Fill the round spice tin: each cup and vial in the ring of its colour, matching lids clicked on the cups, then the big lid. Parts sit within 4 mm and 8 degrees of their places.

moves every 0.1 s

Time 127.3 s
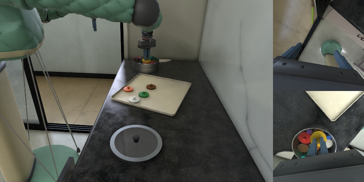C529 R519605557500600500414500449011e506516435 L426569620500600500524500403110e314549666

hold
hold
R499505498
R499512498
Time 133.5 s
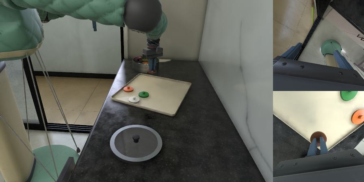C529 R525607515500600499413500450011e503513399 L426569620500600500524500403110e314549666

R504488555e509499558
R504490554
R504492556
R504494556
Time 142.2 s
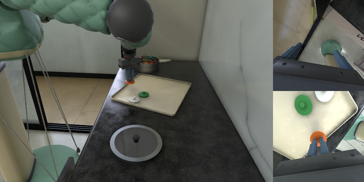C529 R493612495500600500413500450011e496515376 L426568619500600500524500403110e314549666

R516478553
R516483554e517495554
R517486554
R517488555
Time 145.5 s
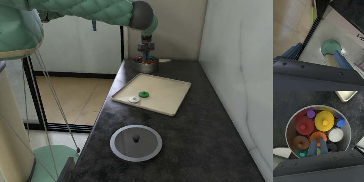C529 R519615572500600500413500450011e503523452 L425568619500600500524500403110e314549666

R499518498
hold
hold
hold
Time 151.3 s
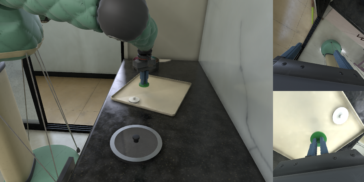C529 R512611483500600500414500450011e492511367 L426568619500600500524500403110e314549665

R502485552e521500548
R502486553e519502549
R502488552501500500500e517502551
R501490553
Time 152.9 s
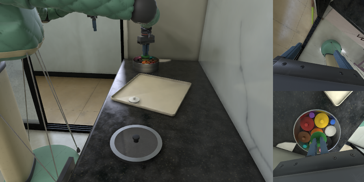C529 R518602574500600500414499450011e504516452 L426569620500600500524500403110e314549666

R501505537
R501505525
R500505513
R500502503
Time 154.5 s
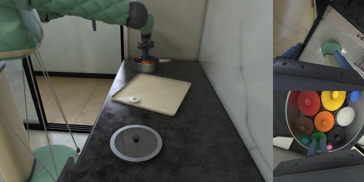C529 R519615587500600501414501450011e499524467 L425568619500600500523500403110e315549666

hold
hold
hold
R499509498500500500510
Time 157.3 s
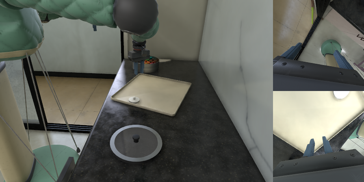C529 R505606498500600501414501450027e497511378 L426568619500600500524500403110e314549665

R491505442
R492505443
R492507443
R492508446
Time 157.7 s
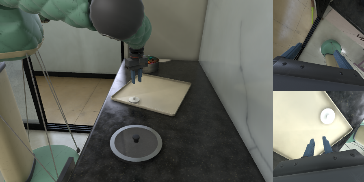C529 R502609474500600501414500450027e487509357 L426568619500600500524500403110e314550666

R492509451e477498466
R494511463
R496512477
R498514489
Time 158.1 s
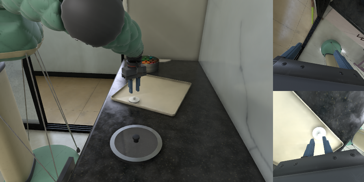C529 R499614459500600501414500450027e478509344 L425568619500600500524500403110e314550666

R500512496
R499507499
R499502499
hold
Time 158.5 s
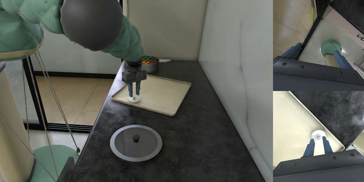C529 R499617458500600500414500450027e478511344 L426569620500600500523500403110e314550666

hold
R499504499
R499510499
R499513499
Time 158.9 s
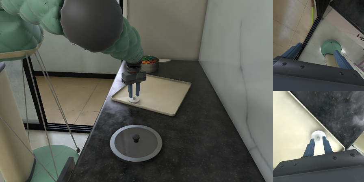C529 R499620458500600500414500450027e478512345 L426568619500600500524500403110e314550666

R499512499
R499507499
hold
hold
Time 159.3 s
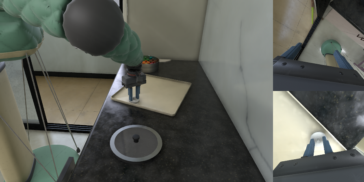C529 R499623458500600500414500450027e478514345 L426568619500600500524500403110e314550666

R499500499500500500479
hold
hold
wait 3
R500499499
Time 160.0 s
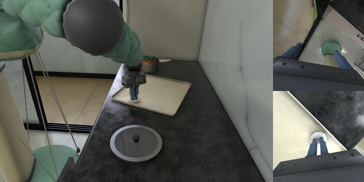C529 R499623458500600500414500450011e478514346 L426569619500600500524500403110e314550666

R500494499
R499488500
R499479507
R500473516e511490513
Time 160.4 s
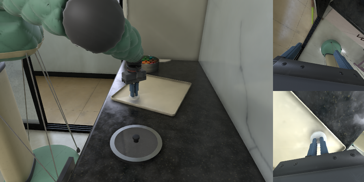C529 R499617460500600500414500450011e478512345 L426568619500600500524500403110e314550666

R502473531e520491526
R502476544e526496538
R502480553e529499546
R503484554e528500549
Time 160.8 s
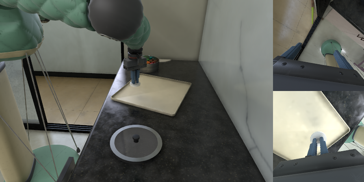C529 R500608478500600500414500450011e488509358 L426569620500600500524500403110e314549666

R503487554e526502551
R502488555e524504552
R502490554e521505552
R502492555e520504557
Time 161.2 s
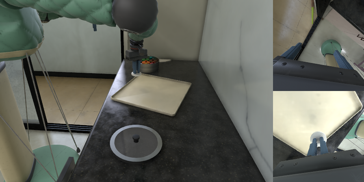C529 R502604502500600500413500450011e498510379 L426568619500600500524500403110e314549666

R502493556
R502494555
R503495555
R503496555
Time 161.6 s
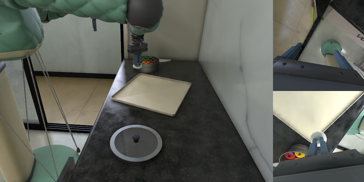C529 R504602526500600500414499450011e504512401 L426569620500600500524500403110e314550666

R502497554
R502497555e504506558
R502498556e502505560
R502500554e499507558
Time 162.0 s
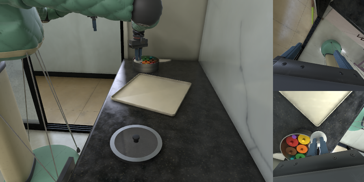C529 R505602549499600500414499450011e507513424 L426569620500600500524500403110e314549666

R502503547e497509551
R502504540
R501506526
R500505513
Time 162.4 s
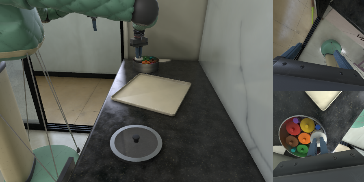C529 R507605564500600500414500450011e506516441 L426569620500600500524500403110e314549666

R500503504
hold
hold
hold
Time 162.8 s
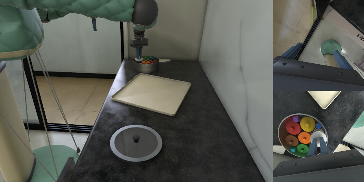C529 R507605565500600500414500450011e505517442 L426568619500600500524500403110e314549666

R499505499
R499512499
R498519499
R499521499
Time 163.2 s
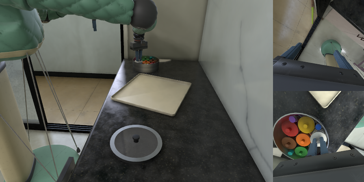C529 R507610565500600500414500450011e505519443 L426569620500600500524500403110e314549666

R499520499
R499517499
R499514499
R499517498
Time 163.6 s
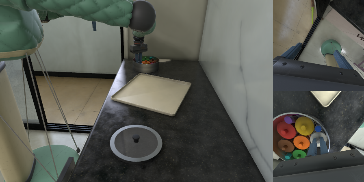C529 R506615565500600500414501450011e504522444 L425568619500600500523500403110e314549666

R499518498
hold
hold
hold
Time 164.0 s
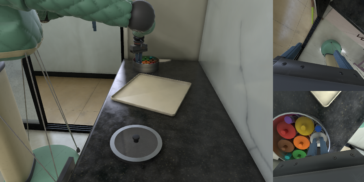C529 R506615565500600500414500450011e504523444 L425569619500600500523500403110e315549666

R499509498500500500510
R499501498
R499499498
R498498498
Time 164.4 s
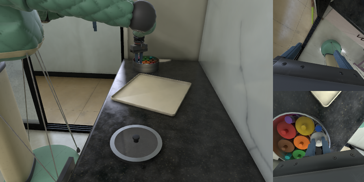C529 R507615565500600500414500450021e504522444 L426569620500600500524500403110e315550666

R498493498
R498487498
R499480495
R499479489
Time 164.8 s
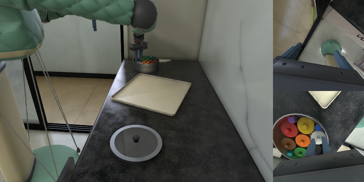C529 R506610564500600500414500450021e505520443 L426568620500600500524500403110e314549666

R499483476
R499488461500499500526
R499491449500498500500
R499493443500497500500
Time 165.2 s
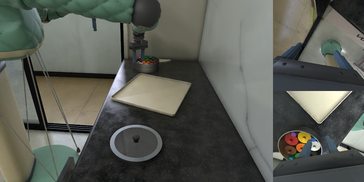C529 R506605548500600500414501448047e506516428 L426568619500600500524500403110e315549666

R498495440500497500500e500491450
R498496439500497500500
R498497441500496501500
R499499440499496501500
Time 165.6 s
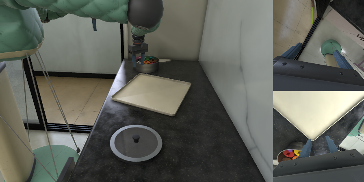C529 R505604523500600501417500444047e505512405 L426568619500600500524500403110e314550666

R499499440499496500500
R499499440500496500500
R499500439500497500500e485493449
R498501440499497500500
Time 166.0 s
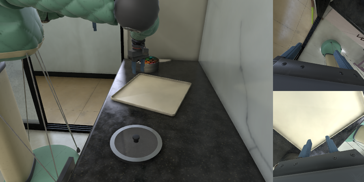C529 R505605498500600500420501440047e499509381 L426568619500600500524500403110e314550666

R498500441499496500500
R499501440500496501500
R499501441500496501500
R498502440500497500500e473494453
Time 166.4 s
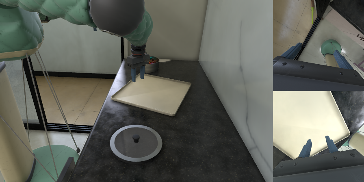C529 R504605474500600500424500435047e488507359 L426568619500600500524500403110e314550665

R498502439500497500500e471491454
R498501441500496500500
R499502440499496500500
R499503440499497500500
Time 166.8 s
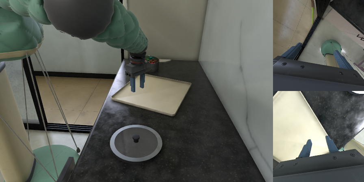C529 R503606452500600500427500432047e474504339 L426568619500600500524500403110e314550665

R499503440500497500500
R498503440500496500500e461495462
R498504440500496500500e461493465
R499504441500496500500e462495470
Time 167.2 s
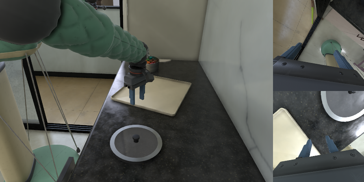C529 R502608425500600500431500428047e456502322 L426568619500600500524500403110e314550665

R498504440500497500500e459496470
R498504440499497500500e460497473
R498505441499497500500e461498476
R499506443500497500500e463498479
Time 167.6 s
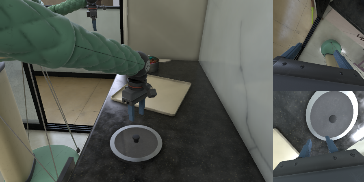C529 R501611400500600500435500424047e437500309 L426568619500600500524500403110e314550666

R499507449500498500500e469499484
R499508456e476499488
R499508470e487499494
R499506484
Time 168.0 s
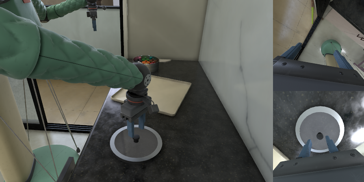C529 R501614385500600500436500423047e425499303 L426568619500600500524500403110e314550666

R499503493
hold
R499498500500499500500
hold
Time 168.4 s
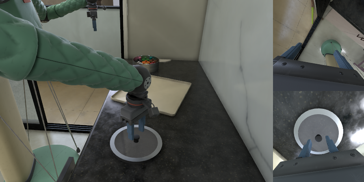C529 R501615382500600500436500423047e424499303 L426568619500600500523500403110e314549666

hold
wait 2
R499499502
R499499503
hold
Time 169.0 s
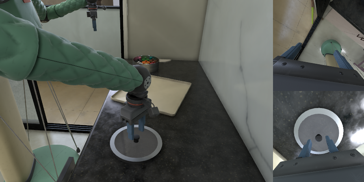C529 R501615383500600500436500423047e424499303 L426568619500600500524500403110e314549666

hold
R499498500
hold
R499500500
R499504500
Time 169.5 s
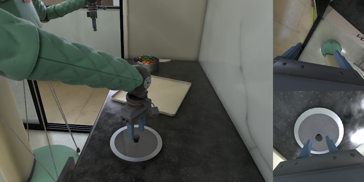C529 R501616383500600500436500423047e425499303 L426568619500600500524500403110e314549666

R498509500
R498514500
R498515500
R499512499
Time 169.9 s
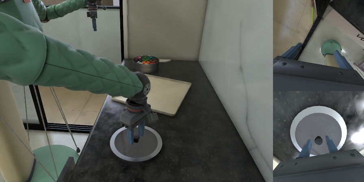C529 R501621383499600500436500423047e427500304 L426568619500600500524500403110e314549666

R499505500
R499501500
hold
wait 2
R499498501500500500469
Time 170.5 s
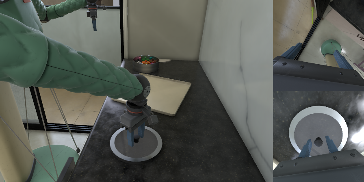C529 R501623383500600500436500423047e428501304 L426568619500600500524500403110e314549666

hold
hold
R499499500
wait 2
R499496500
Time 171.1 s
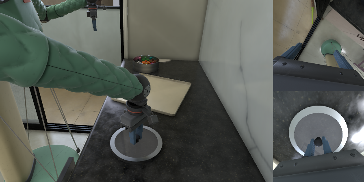C529 R501623383500600500436500423024e428501305 L426568619500600500524500403110e314549666

R499491500
R500484504
R500479512
R501477525
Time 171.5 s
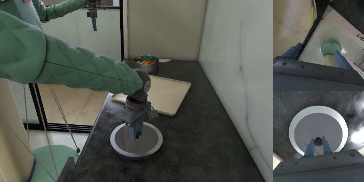C529 R501618385500600500436500423024e427500304 L426568619500600500524500403110e314549666

R502479539
R504483549e537501519
R504486554e542501523
R504487556e546500528
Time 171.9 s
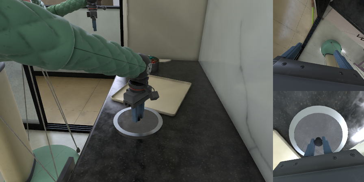C529 R503611403500600500436500423024e439500310 L426568619500600500524500403110e314550666

R503488556
R503489556
R502492555
R503492557e546503539
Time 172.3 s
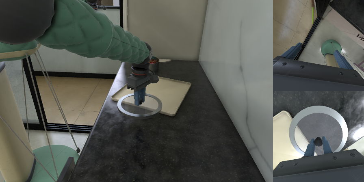C529 R505608424499600500436500423024e456501322 L426568619500600500523500403110e314549666

R504493556e545503542
R505493557500500499500e544503544
R503494555e540504544
R503493556e539503547
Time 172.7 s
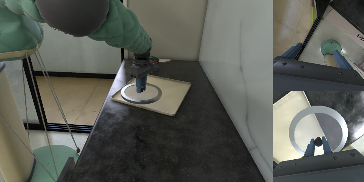C529 R507605451500600500436500423024e474502339 L426569619500600500524500403110e314550666

R504494554
R504495555
R503496554
R504495556e530505553
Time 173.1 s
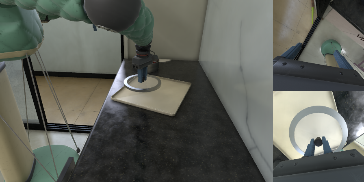C529 R510604474500600499436500423024e488504358 L426569620500600500524500403110e314550666

R504496555e527505553
R504496556e525505555
R504497554e522505555
R504496554
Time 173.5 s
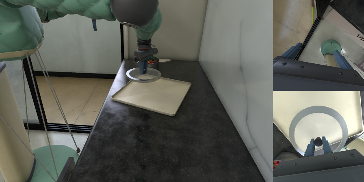C529 R512603498500600499436500423024e498505379 L426569620500600500524500403110e314550666

R504496555
R504496554
R503497555
R503498554
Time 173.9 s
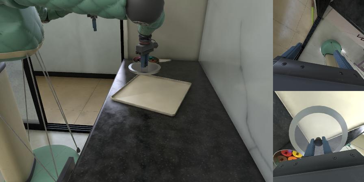C529 R514602521500600499436499423024e505508401 L426569620500600500524500403110e314550666

R504498555e507506559
R504498555e504506558
R504498554e502506560
R504499555
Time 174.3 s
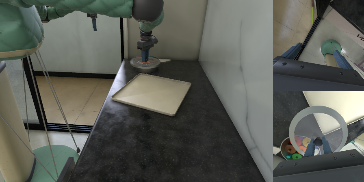C529 R516602542500600499436499423024e507510424 L426568620500600500523500403110e314549666

R504500554
R503499550
R503501543
R502501534
